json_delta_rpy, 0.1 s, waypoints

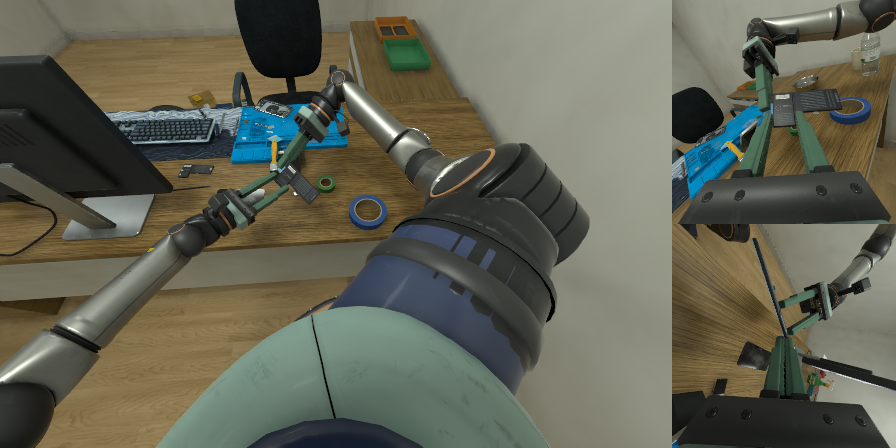R 455 -279 177, 9 86 -51, 18 49 85, 0. L 430 -236 165, -1 -99 -14, -96 4 -27, 33. Camera 84 -51 598, 33 -38 -86, -76 -65 0

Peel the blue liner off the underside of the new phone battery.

{"right": {"position": {"x": -0.8, "y": -0.7, "z": -2.1}, "rotation": {"roll": 2.3, "pitch": 14.1, "yaw": -8.6}}, "left": {"position": {"x": -0.2, "y": 0.1, "z": -0.3}, "rotation": {"roll": 0.3, "pitch": 0.1, "yaw": 0.4}, "grip": 0.00}}
